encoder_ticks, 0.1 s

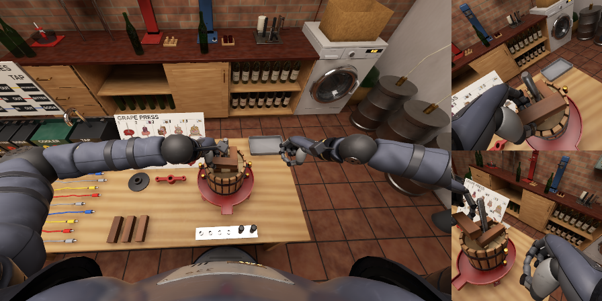R joints 75 75 -101 125 57 -30 57, 437 -199 323, -10 38 -92, 97 26 0, 0, tips 18 39 106, 20 51 108, 6 44 68, -10 41 61, -21 40 55. L joints 61 40 -85 125 33 -73 87, 440 39 311, -9 -24 -97, -99 11 7, 25, tips 15 -26 124, 24 -66 125, 6 -66 125, -10 -42 56, -22 -42 51. Torso joints 870. Base. Head 0 55. Camera 123 0 831, 57 0 -82, 0 -100 0
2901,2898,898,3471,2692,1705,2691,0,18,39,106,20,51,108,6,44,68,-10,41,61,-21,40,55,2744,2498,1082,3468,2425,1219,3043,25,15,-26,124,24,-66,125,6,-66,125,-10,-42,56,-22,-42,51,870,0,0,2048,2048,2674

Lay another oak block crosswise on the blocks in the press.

2901,2898,898,3471,2691,1705,2691,0,17,41,105,19,49,107,6,44,68,-10,42,61,-21,40,55,2727,2450,1087,3440,2384,1160,3112,10,15,-42,120,23,-60,124,6,-56,122,-10,-43,56,-21,-41,51,870,0,0,2048,2048,2674
